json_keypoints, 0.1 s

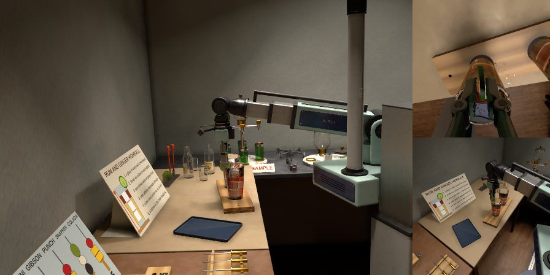R 338 514 185, 0 -1 -100, 88 -47 0, 12. Base. Camera -1237 1023 614, 95 -26 -20, -28 -96 -6
{"arm": {"points": [338.1, 514.9, 304.6, 324.1, 521.8, 184.6, 352.1, 506.7, 184.7]}, "base": [0.0, 0.0, 0.000]}

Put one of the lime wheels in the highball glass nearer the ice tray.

{"arm": {"points": [337.9, 514.4, 300.5, 321.0, 523.2, 180.4, 355.2, 504.8, 180.5]}, "base": [-0.2, 0.1, 0.000]}
